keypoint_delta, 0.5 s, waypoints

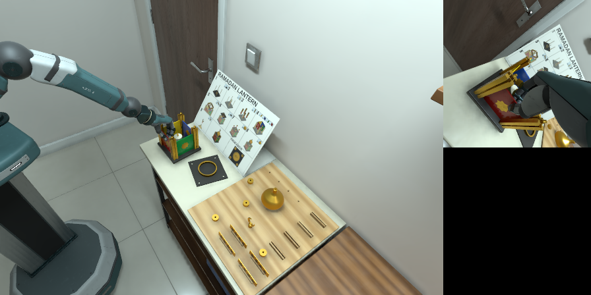R -213 837 831, 14 98 -17, 73 1 69, 0, tips 15 39 124, 23 54 125, 7 51 125. Base. Camera 943, 2 73 68, 100 -3 0

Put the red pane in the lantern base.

R500493500492500493507500507t500493500i500507500m500508500 B500500500
